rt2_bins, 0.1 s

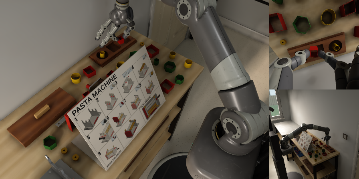R 707 -292 114, 2 3 -100, 51 86 4, 22, tips 0 -24 176, 30 120 161, 0 21 178, -30 115 164. Base. Camera 199 518 915, 27 -55 -79, -86 -50 5

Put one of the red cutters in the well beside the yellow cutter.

0 137 128 126 128 129 138 242 128 128 128 128 128 128 128 128 128 128 128 128 128 128 128
